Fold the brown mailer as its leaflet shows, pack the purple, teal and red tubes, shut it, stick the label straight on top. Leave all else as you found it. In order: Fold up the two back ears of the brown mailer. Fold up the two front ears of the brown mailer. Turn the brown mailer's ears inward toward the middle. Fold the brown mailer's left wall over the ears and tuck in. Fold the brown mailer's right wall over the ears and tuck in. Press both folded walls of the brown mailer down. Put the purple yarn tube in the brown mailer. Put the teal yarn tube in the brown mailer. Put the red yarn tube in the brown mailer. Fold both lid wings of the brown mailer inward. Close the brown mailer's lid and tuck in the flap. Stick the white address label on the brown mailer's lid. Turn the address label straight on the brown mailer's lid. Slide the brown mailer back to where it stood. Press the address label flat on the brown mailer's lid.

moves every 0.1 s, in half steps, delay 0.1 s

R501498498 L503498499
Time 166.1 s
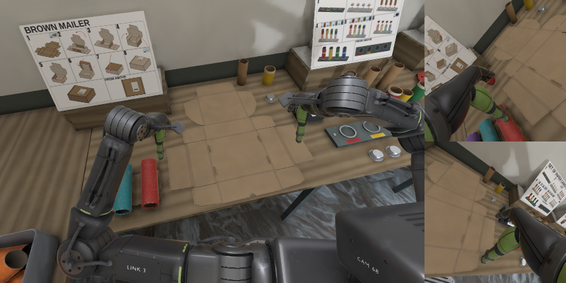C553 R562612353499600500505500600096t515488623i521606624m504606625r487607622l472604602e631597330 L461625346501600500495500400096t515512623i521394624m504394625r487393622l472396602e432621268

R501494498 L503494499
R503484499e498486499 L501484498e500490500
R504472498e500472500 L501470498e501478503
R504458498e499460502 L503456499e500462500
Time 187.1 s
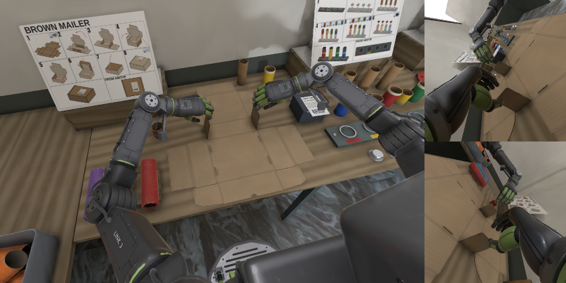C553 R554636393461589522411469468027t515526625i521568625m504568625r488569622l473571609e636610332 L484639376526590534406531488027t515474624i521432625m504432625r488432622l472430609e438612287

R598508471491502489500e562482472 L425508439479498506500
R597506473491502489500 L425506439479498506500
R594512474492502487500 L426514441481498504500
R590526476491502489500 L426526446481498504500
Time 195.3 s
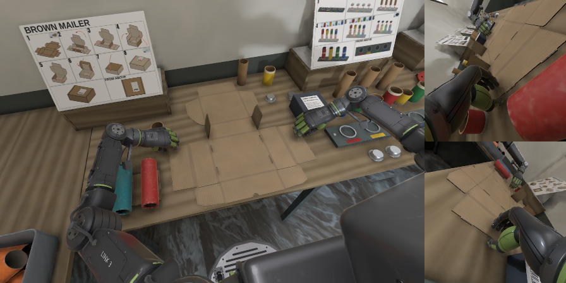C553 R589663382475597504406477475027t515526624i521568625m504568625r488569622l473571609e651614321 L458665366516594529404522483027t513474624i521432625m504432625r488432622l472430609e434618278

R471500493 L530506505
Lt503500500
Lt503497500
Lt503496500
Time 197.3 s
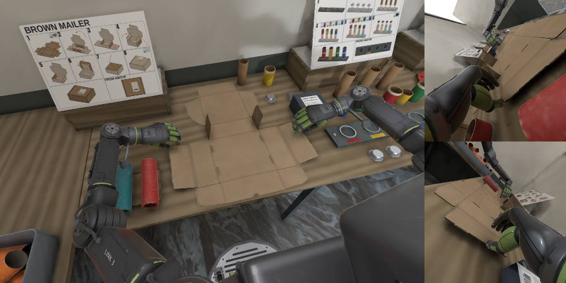C553 R586653381456590499413457475032t515521625i521568625m504568625r488569622l473571609e650614321 L461656366536588532410541489031t515479625i521432625m504432625r488432622l472430609e435618279

R469462492499498504500t500519496 L533462505501502496500t502480495
R468464493498498506500t500519495e496492507 L533466505500502493500
R483466496498498506500t500519495e498488506 L518468502t503482495
R502470501 L501470498
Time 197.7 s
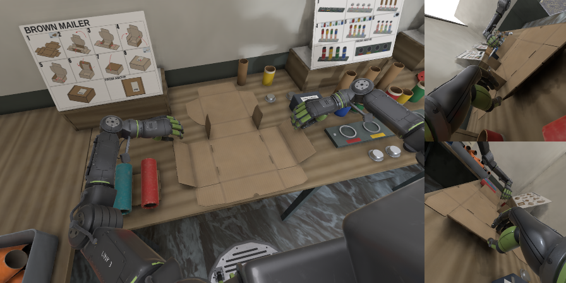C553 R582645380455589498414456475016t515537621i521568625m504568625r488569622l473571609e651612322 L465648367538587532410543490016t516463621i521432625m504432625r488432622l472430609e435616280

R512478501t500495502 L492476494t500505502
Rt500487504 Lt498513504
R502494497t500487504 Lt498513504
Rt500492502 L499496497t499508502
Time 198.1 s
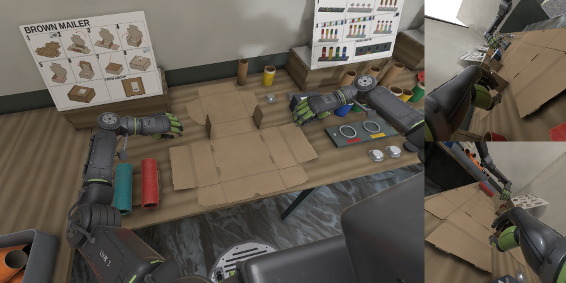C553 R583642381454589498414455475025t515528624i521568625m504568625r488569622l473571609e651611321 L464646367539587532411544490024t515472624i521432625m504432625r488432622l472430609e434616279

hold
hold
R504496472499500494500 L516496458491500503500e478496464
R508494445496500488500 L531494413481500507500e458494426
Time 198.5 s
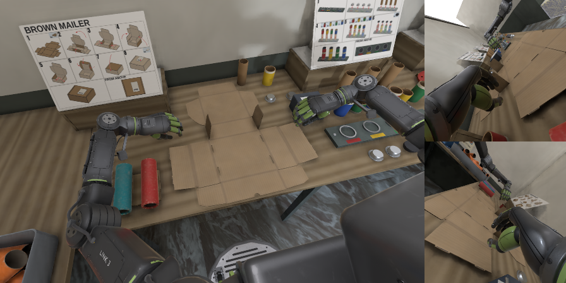C553 R584642379455589497414456475027t515526625i521568625m504568625r488569622l473571609e653610320 L465646364538588529410543489026t515474625i521432625m504432625r488432622l472430609e432615276

R509492432496500485500 L537494393477498509500e456488418
R509492432496500485500 L538494396477498509500
R507496435496500485500 L537498400478498507500
R504504436496500485500 L539504401478498507500
